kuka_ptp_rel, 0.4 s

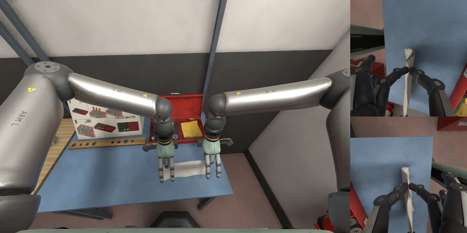R joints 105 33 -116 118 -71 16 -13, 388 -159 111, -24 -2 -97, -97 -8 24, 0, tips 0 -9 146, 23 77 145, 0 7 147, -23 78 145. L joints 103 17 -112 114 -66 17 10, 374 40 111, -23 -1 -97, 97 8 -23, 0, tips 0 10 145, 23 -78 145, 0 -6 147, -23 -78 145. Torso joints 791. Base. Head 0 45. Camera 137 -1 670, 70 0 -71, 0 -100 0

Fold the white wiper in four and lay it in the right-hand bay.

R: PTP_REL {A1 -1.32, A2 -3.92, A3 -2.58, A4 -8.53, A5 0.70, A6 3.96, A7 -4.97}
L: PTP_REL {A1 -1.78, A2 -0.91, A3 -1.90, A4 -7.35, A5 0.37, A6 3.48, A7 -6.38}
SET_torso({t1 -2.0})
